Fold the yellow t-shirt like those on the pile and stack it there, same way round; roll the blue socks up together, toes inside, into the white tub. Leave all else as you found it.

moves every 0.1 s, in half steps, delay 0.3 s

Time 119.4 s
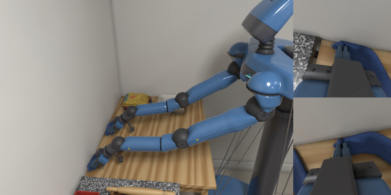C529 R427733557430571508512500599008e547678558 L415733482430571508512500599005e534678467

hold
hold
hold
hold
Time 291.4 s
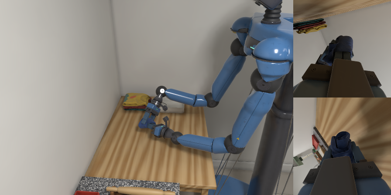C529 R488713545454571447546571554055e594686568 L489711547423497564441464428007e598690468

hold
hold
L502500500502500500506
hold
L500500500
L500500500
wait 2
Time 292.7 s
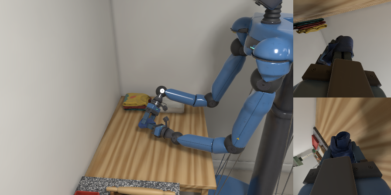C529 R488713545454571447546570554057e594686568 L489711547423497564441464428011e598690468

R498498500 L509500493
L511500491
L513500490
L513500490
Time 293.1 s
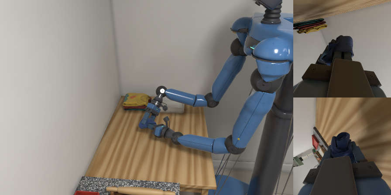C529 R489713545454571447547570554057e594686568 L489711546423497564441464428011e599690467

R500500502500500500500 L511500491
R500500500500500500508 L509500491
L509500491
R500500500 L507500493
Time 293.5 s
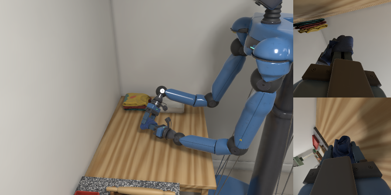C529 R488713545454571447546571553056e594686568 L492711545423497564441464428013e602691465

L505498495
R500498500500500500497
hold
R500500500500500500497
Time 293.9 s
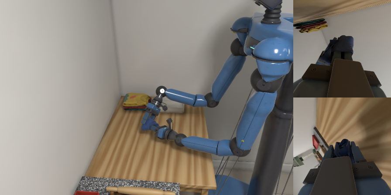C529 R488713545454571447547571553054e594686568 L494711543423497564441464428013e604691464

hold
R500500500500500500497
hold
R500498500500500500497
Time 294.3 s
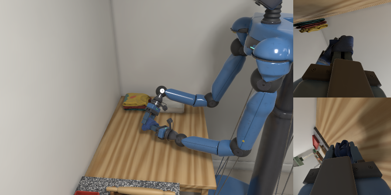C529 R488713545454571447547571553048e594686568 L494711542423497564441464428013e604691464

hold
R502500500500500500497 L502500500
hold
R500500500500500500520
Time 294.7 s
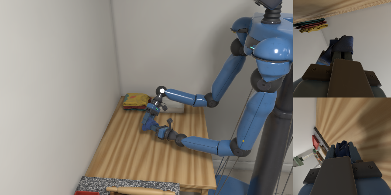C529 R488713545454571447547571553043e594686568 L494711542423497564441464428013e604691464

hold
hold
hold
hold
hold
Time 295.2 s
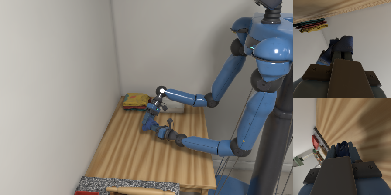C529 R488713545454571447547571553040e594686568 L494711542423497564441464428013e604691464

hold
R504498498
R505498495
R509500493
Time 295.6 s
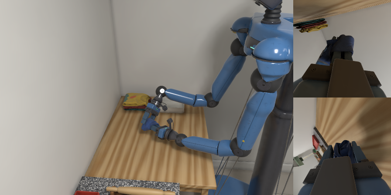C529 R488713545454571447547571553060e594686568 L494711542423497564441464428014e604691464

R513500488
R515500488
R515500490
R511500493500500500497
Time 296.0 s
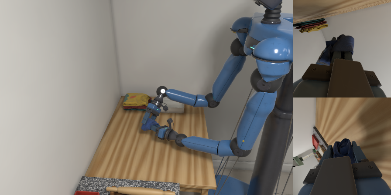C529 R490713544454571447547571553060e595686568 L494711542423497564441464428014e604691464

R505500493500500500509
R504500496
R502500500500500500490
hold
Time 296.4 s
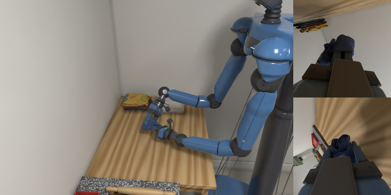C529 R492713541454571447547571553061e598687567 L494711542423497564441464428014e604691464

R500500500500500500495
hold
R502500498498498500496
hold
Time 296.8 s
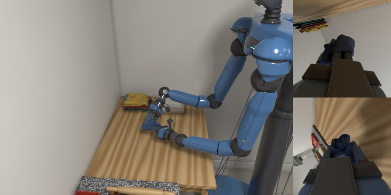C529 R492713541454571447547571554058e598687567 L494711542423497564441464428014e604691463

R502500498500500500500
hold
hold
hold
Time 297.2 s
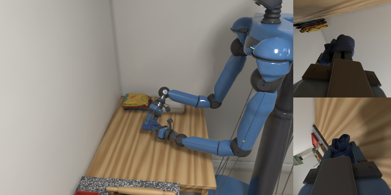C529 R492713541454571446546571553054e598687567 L494711542423497564441464428012e604691463

R500500500500500500495
hold
R502500498500500500505
R502500498
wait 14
L500498500
L502498500
L504498498
L507500495
